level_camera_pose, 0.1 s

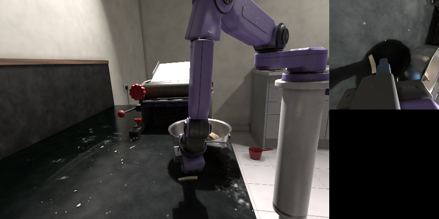R 44 315 495, -8 81 58, -11 -58 80, 0. Camera 346, -2 24 97, 100 8 0
R511579374492581558489442580000

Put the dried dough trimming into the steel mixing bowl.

R511580374492581558489441580003
